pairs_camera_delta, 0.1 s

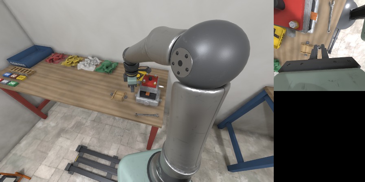R -27 -12 654, 0 67 75, 7 74 -66, 12. Head -10 48. Camera 680, 0 -66 -75

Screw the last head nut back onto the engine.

position x=+46 y=-31 z=-12 rotation rx=+0.0 ry=-13.0 rz=-14.6 grip=-12 | head pan=-0.1 tilt=+0.0
